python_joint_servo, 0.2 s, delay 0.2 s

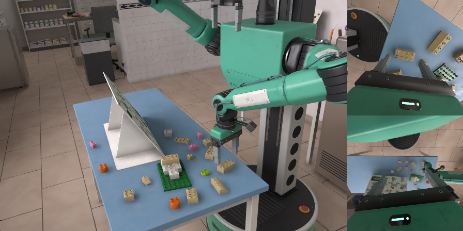R joints 128 17 -67 115 -42 100 -69, 260 -4 467, 0 0 -100, 0 100 0, 110. L joints 105 41 -122 131 84 -66 3, 410 165 58, 0 0 -100, 100 9 0, 80. Torso joints 510. Base. Camera 1025 807 645, -48 -76 -43, -83 56 -6
right.servo_j([2.238, 0.292, -1.172, 2.005, -0.729, 1.750, -1.212])
right.gripper.move(0.110)
left.servo_j([1.835, 0.718, -2.136, 2.283, 1.469, -1.149, 0.054])
left.gripper.move(0.080)
torso.move(0.510)
base.move(0.000, 0.000, 0.000)

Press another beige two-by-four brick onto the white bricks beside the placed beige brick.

right.servo_j([2.238, 0.292, -1.172, 2.005, -0.728, 1.750, -1.211])
left.servo_j([1.820, 0.714, -2.141, 2.278, 1.452, -1.143, 0.060])
